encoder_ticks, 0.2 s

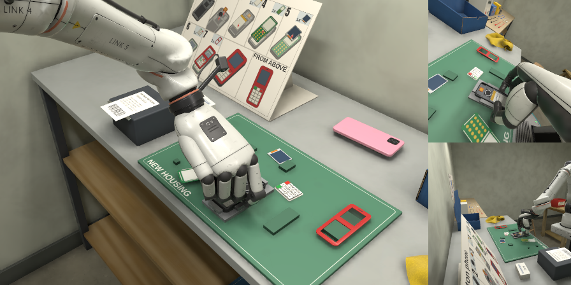R joints -11 21 106 -63 82 110, 587 -48 25, 10 -3 -99, -19 -98 1, 17, tips 24 39 155, 25 91 157, 9 64 92, -15 60 82, -31 59 74. Torso joints 386. Camera 104 -418 602, 61 53 -60, 65 -76 -1
1927,2282,3252,1327,2986,3298,17,24,39,155,25,91,157,9,64,92,-15,60,82,-31,59,74,386

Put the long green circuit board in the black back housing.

1928,2282,3253,1327,2986,3298,17,24,40,155,24,93,157,9,63,100,-14,57,87,-31,58,76,386
